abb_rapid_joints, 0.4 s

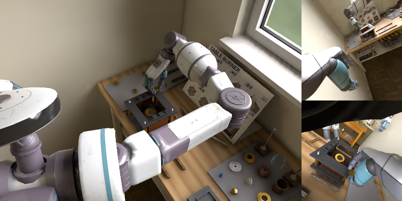R joints 103 72 -77 91 123 -93 -94, 612 -457 132, 0 0 -100, -38 93 0, 17, tips 21 41 152, 34 78 154, 9 78 154. L joints 121 75 -83 137 98 -60 4, 501 177 255, 1 0 -100, -50 86 -1, 58, tips 21 -19 153, 30 -97 154, 6 -97 155. Torso joints 451. Base. Camera -311 -256 1100, 65 -12 -75, -19 -98 0
T_ROB_R: MoveAbsJ [102.5,72.2,-77.4,90.6,122.7,-92.5,-93.6], vmax, fine, tool0;
T_ROB_R: g_MoveTo 17.1;
T_ROB_R: Set_thumb [20.7,40.5,152.4];
T_ROB_R: Set_index [33.8,78.5,154.3];
T_ROB_R: Set_middle [8.5,77.7,153.7];
T_ROB_L: MoveAbsJ [121.4,74.6,-82.7,136.9,97.5,-60.0,3.8], vmax, fine, tool0;
T_ROB_L: g_MoveTo 57.9;
T_ROB_L: Set_thumb [21.5,-19.0,153.3];
T_ROB_L: Set_index [29.8,-97.4,154.4];
T_ROB_L: Set_middle [6.0,-97.2,154.6];
Set_torso [451.1];
Set_base [0.0,0.0,0.0];

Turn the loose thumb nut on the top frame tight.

T_ROB_R: MoveAbsJ [99.2,84.3,-77.0,104.0,115.9,-61.1,-51.6], vmax, fine, tool0;
T_ROB_R: g_MoveTo 1.2;
T_ROB_R: Set_thumb [23.7,57.5,147.3];
T_ROB_R: Set_index [32.7,70.3,152.2];
T_ROB_R: Set_middle [8.3,69.1,151.3];
T_ROB_L: MoveAbsJ [121.2,74.5,-82.9,136.9,97.3,-59.9,3.7], vmax, fine, tool0;
T_ROB_L: g_MoveTo 57.7;
T_ROB_L: Set_thumb [21.6,-19.0,153.3];
T_ROB_L: Set_index [30.3,-97.7,154.8];
T_ROB_L: Set_middle [6.0,-96.9,154.1];
Set_torso [452.6];
Set_base [0.1,0.0,0.0];
